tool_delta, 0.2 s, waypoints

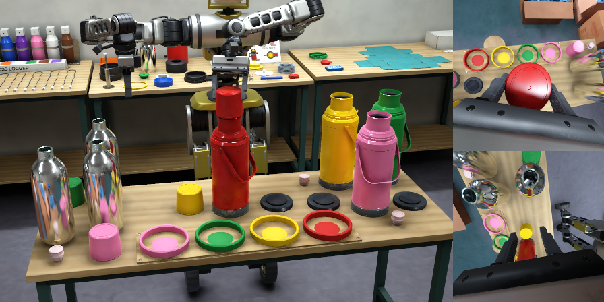R -316 563 1718, 0 100 -1, -16 1 99, 46. L 0 572 1681, -8 88 -47, -98 1 18, 78. Base. Camera 973, -1 41 91, 100 1 0

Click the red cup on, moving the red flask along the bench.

R500500500500500500500 L488499522500500500493 B500500500
